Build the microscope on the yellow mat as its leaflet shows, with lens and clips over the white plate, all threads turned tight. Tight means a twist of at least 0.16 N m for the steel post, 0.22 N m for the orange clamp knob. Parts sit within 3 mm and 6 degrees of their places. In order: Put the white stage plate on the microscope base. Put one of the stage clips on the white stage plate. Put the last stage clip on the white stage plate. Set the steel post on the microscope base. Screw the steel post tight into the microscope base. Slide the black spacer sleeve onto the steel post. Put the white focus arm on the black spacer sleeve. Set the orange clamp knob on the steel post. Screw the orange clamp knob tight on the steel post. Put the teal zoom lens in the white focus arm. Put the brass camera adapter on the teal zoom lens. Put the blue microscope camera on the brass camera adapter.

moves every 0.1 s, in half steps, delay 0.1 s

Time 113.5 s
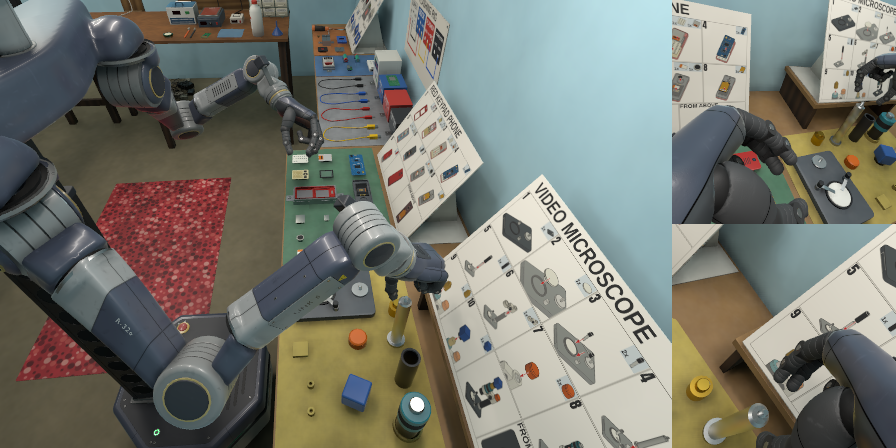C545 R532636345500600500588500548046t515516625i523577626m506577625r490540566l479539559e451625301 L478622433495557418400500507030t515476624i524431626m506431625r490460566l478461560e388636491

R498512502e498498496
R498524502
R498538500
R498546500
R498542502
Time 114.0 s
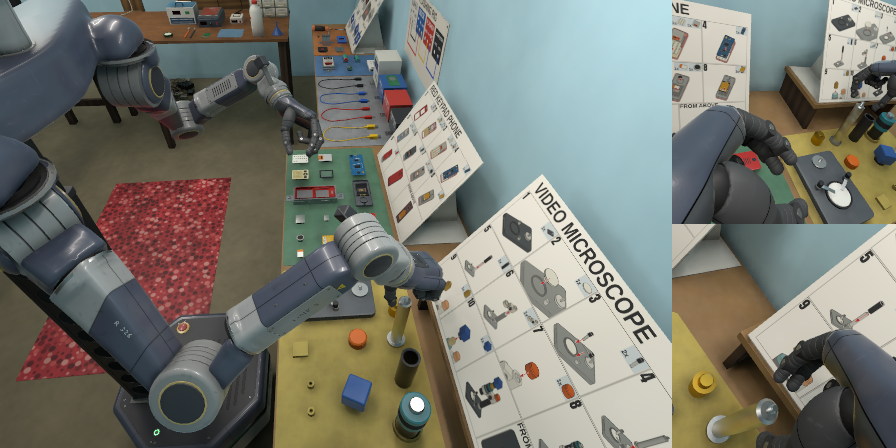C545 R532643345500600500588500547046t515516625i523577626m506577625r490540566l479539559e448629301 L478622433495557418400500507030t515476624i524431626m506431625r490460566l478461560e388636491

R498532502
R498524502
R498518502
R498508502
hold
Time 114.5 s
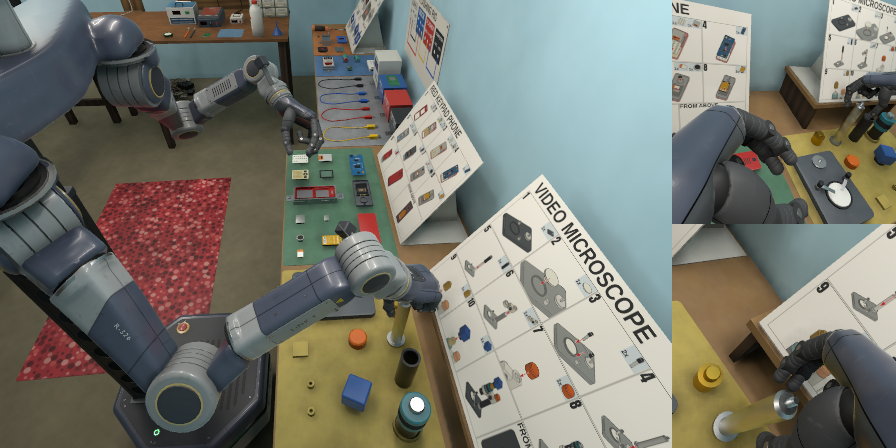C545 R532649345500600500588500547046t515516625i523577626m506577625r490540566l479539559e446631302 L478622433495557418400500507030t515476624i524431626m506431625r490460566l478461560e388636491

hold
Rt500506500i500494500m500495500
hold
Rt500506500i500494500m500495500
Rt500505500i500494500m500495500
Rt500504500i500494500m500495500
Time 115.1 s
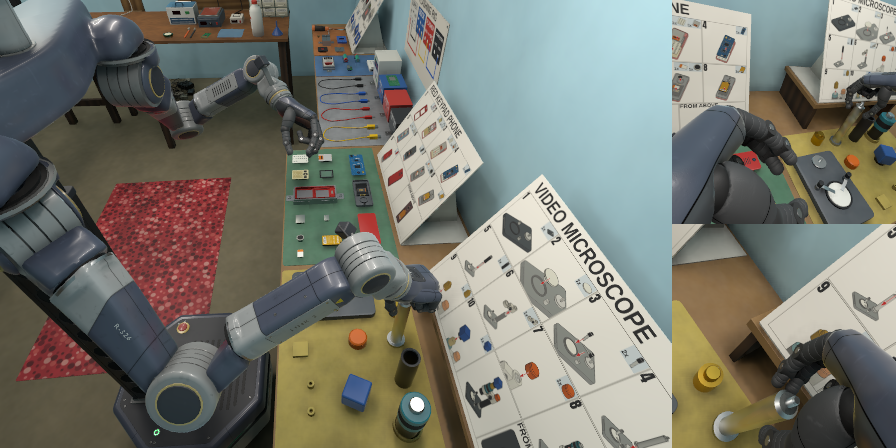C545 R532649345500600500588500547031t515524625i523569626m506570625r490540566l479539559e446631302 L478622433495557418400500507030t515476624i524431626m506431625r490460566l478461560e388636491

Rt500504500i500494500m500495500
Rt500505500i500494500m500495500
Rt500505500i500494500m500495500
Rt500505500i500494500m500495500
Rt500500499i500498500m500495500
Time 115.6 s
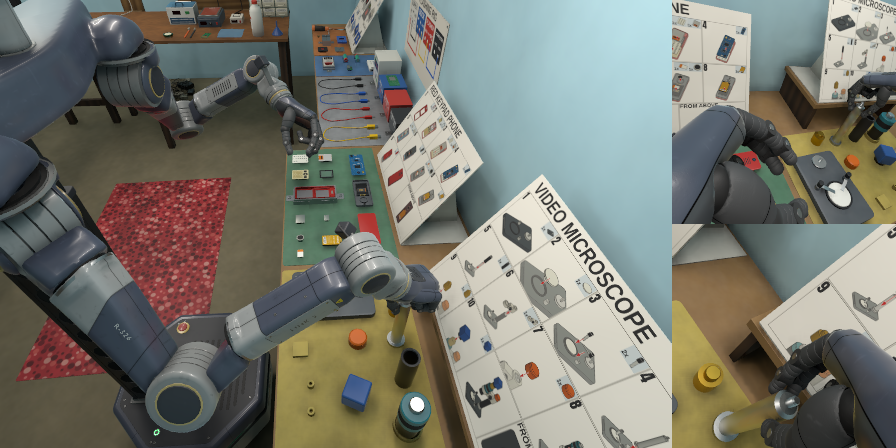C545 R532649345500600500588500547020t515528625i524562627m506563626r490540566l479539559e446631302 L478622433495557418400500507030t515476624i524431626m506431625r490460566l478461560e388636491

Ri500499499m500495500
Rt500508498i499494498m500498499
R496500502t501517496i499491497m500496497r500500498l500500498
Rt502521495i499490497m500495497r500500497
Ri498489497m500493497l501500497
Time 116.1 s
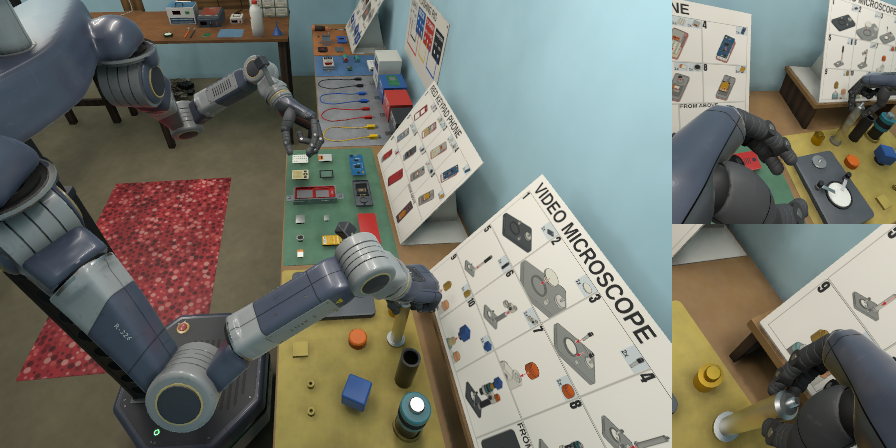C545 R532650345500600500588500547017t515530624i524561626m506562625r491540564l479539558e446632302 L478622433495557418400500507030t515476624i524431626m506431625r490460566l478461560e388636491

Rt502517495i498489497r500500497
Rr499500497l501501498
Rl500500498
Rr500500497l500500498
R498494502l500500498
R498482502
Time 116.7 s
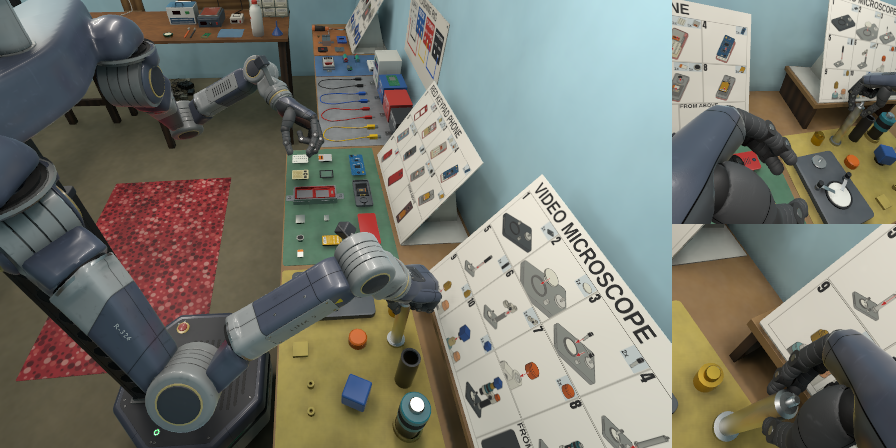C545 R532649345500600500588500547017t515530624i524561626m506562625r490540560l479540554e446631302 L478622433495557418400500507030t515476624i524431626m506431625r490460566l478461560e388636491

R498468502t502518495i498488496m499492497r500501497l500501498
R496454504t503520493i497487495m499491496
R492450508500490500500t503523493i497486495m499490496l500501498
R488454516500474500500t503524492i497486495r499501499l500501499
R484468524500458500500m500491496
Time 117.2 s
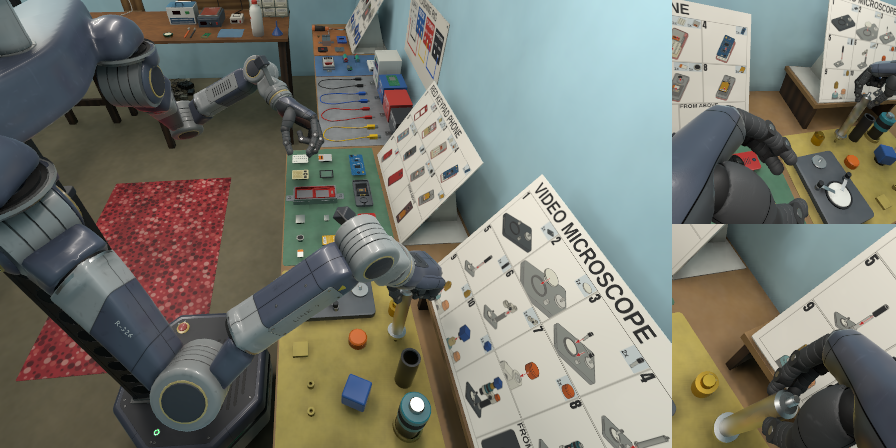C545 R531638347500600500581500559016t515530624i524561626m505561625r490541557l478541551e450626301 L478622433495557418400500507030t515476624i524431626m506431625r490460566l478461560e388636491

R479486532498446500500r499501499
R477496536500440500500
R475498536500438500500e522476506
R475498536500438500500
R477498536500438500500
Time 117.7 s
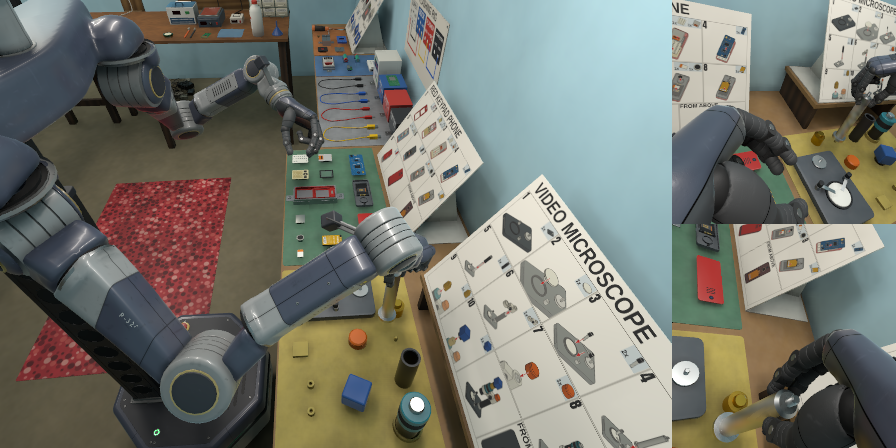C545 R525637356500600500536500593016t515530624i524561626m506561625r490542556l478541551e455621303 L479622433495557418400500507030t515476624i524431626m506431625r490460566l478461560e388636491

R475498536500438500500
R475498536500440500500
R475498536500440500500
R475498536500438500500
R475500536500438500500
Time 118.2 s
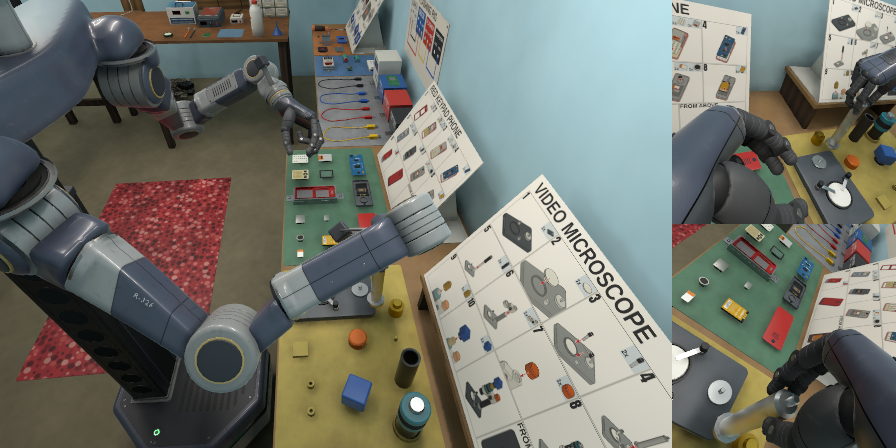C545 R520637364500600500483500599016t515530624i524561626m506561625r490542556l478541551e463614311 L479622433495557418400500507030t515476624i524431626m506431625r490460566l478461560e388636491

R475500536500438500500
R475498536500440500500
R477498534500442500500
R480498528500452500500
R484498520500468500500
